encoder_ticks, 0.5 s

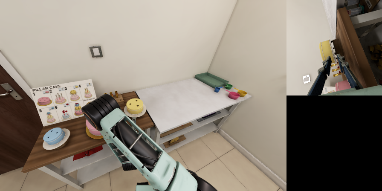R joints -54 60 -3 137 52 -94 -75, 473 205 53, 100 1 -9, -9 0 -100, 26. Torso joints 279. Base. Camera 7 135 650, 80 0 -60, 0 -100 0
1429,2736,2013,3605,2634,982,1198,26,279,0,0,2048

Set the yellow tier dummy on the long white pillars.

1430,2729,2029,3561,2681,1013,1155,26,279,0,0,2048
